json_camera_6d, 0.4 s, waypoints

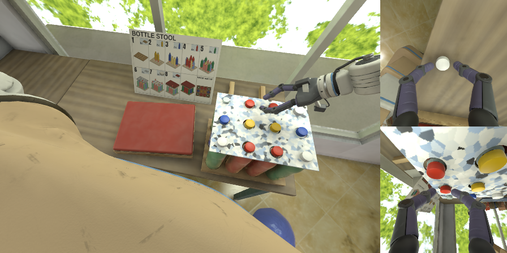R 251 -81 525, -58 12 81, -43 79 -43, 30, tips 0 -23 146, 0 24 147. L -545 55 718, 0 48 88, -28 -84 46, 40, tips 0 28 145, 0 -28 146. Base. Head 31 61. Camera 1478, 0 -48 -88
{"right": {"position": [0.251, -0.081, 0.525], "rotation": [0.691, 0.600, 0.403, -0.434, 0.791, -0.432], "gripper": 0.030, "thumb": [0.000, -0.023, 0.146], "index": [0.000, 0.024, 0.147]}, "left": {"position": [-0.545, 0.055, 0.718], "rotation": [-0.959, 0.249, -0.134, -0.283, -0.839, 0.464], "gripper": 0.040, "thumb": [0.000, 0.028, 0.145], "index": [0.000, -0.028, 0.146]}, "base": [0.000, 0.000, 0.000], "head": [0.541, 1.068]}

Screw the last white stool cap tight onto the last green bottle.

{"right": {"position": [0.252, -0.081, 0.525], "rotation": [0.690, 0.600, 0.405, -0.434, 0.791, -0.431], "gripper": 0.030, "thumb": [0.000, -0.023, 0.146], "index": [0.000, 0.024, 0.147]}, "left": {"position": [-0.545, 0.059, 0.723], "rotation": [-0.959, 0.249, -0.135, -0.283, -0.841, 0.462], "gripper": 0.027, "thumb": [0.000, 0.022, 0.146], "index": [0.000, -0.022, 0.146]}, "base": [0.000, 0.000, 0.000], "head": [0.540, 1.068]}
